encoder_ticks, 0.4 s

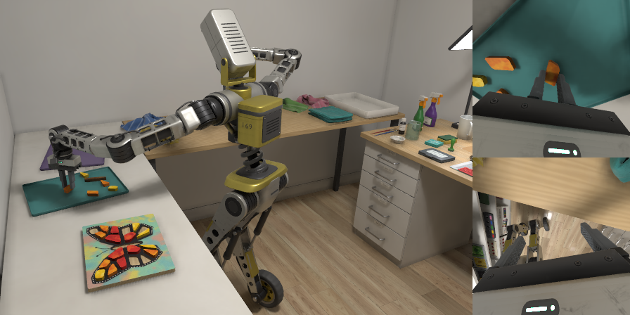R joints -8 110 27 121 -64 95 -142, 321 -338 257, 0 0 -100, 0 -100 0, 110. L joints 53 62 -45 62 71 -91 108, 463 533 38, 0 0 -100, 91 42 0, 24. Torso joints 393. Base. Camera -872 1253 750, 54 -74 -39, -80 -60 1
1958,3300,2350,3420,1323,3124,430,110,2648,2755,1533,2751,2850,1009,3275,24,393,0,0,2048

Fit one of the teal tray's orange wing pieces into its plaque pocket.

1959,3299,2350,3421,1323,3125,431,110,2572,2892,1565,2900,2938,1007,3165,19,393,0,0,2048
